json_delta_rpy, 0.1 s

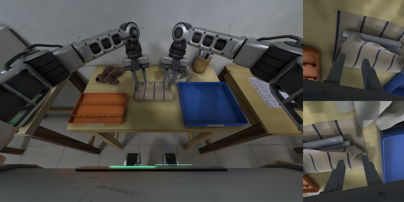R 478 -88 69, -27 14 -95, -4 -99 -13, 34. L 480 53 70, -28 -14 -95, 4 -99 14, 34. Base. Head 0 56. Camera 111 0 440, 56 0 -83, 0 -100 0

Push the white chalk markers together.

{"right": {"position": {"x": -6.9, "y": -0.1, "z": -0.1}, "rotation": {"roll": -0.4, "pitch": -0.4, "yaw": 0.0}}, "left": {"position": {"x": -7.0, "y": 0.2, "z": -0.7}, "rotation": {"roll": 0.6, "pitch": -0.5, "yaw": -0.2}}}
